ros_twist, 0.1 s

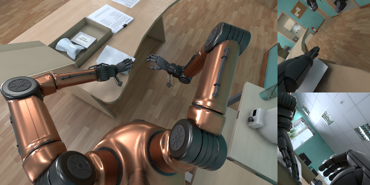R 492 -205 795, 57 59 -57, 40 41 82, 42, tips 13 12 104, 18 66 105, 3 66 105, -11 67 102. L 524 -56 720, 16 -17 -97, -64 74 -23, 25, tips 47 -87 63, 23 -120 82, 4 -130 85, -15 -122 82. Camera 40 -16 1400, 43 -12 -90, -26 -97 0

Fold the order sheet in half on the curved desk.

right_twist: {linear: {x: 0.000, y: 0.000, z: 0.000}, angular: {x: 0.00, y: 0.00, z: 0.00}}
right_gripper: {position: 0.042}
right_thumb: {thumb_x: 0.000, thumb_y: 0.000, thumb_z: 0.000}
right_index: {index_x: 0.000, index_y: 0.000, index_z: 0.000}
right_middle: {middle_x: 0.000, middle_y: 0.000, middle_z: 0.000}
right_ring: {ring_x: 0.000, ring_y: 0.000, ring_z: 0.000}
left_twist: {linear: {x: 0.000, y: 0.000, z: 0.000}, angular: {x: 0.00, y: 0.00, z: 0.00}}
left_gripper: {position: 0.022}
left_thumb: {thumb_x: 0.000, thumb_y: 0.000, thumb_z: 0.000}
left_index: {index_x: 0.000, index_y: 0.000, index_z: 0.000}
left_middle: {middle_x: 0.000, middle_y: 0.009, middle_z: 0.006}
left_ring: {ring_x: 0.000, ring_y: 0.000, ring_z: 0.000}
